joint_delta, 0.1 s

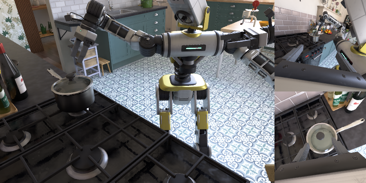R joints 53 124 -25 118 -85 93 61, 265 -530 1158, 30 -45 -84, -83 -56 1, 75. L joints 51 37 -8 126 -56 75 -17, 293 78 1212, -14 -98 -16, -99 14 -4, 110. Torso joints 373. Camera 1056 -252 1446, -86 -3 -51, -1 100 -4

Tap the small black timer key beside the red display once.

R502506515505506506503500
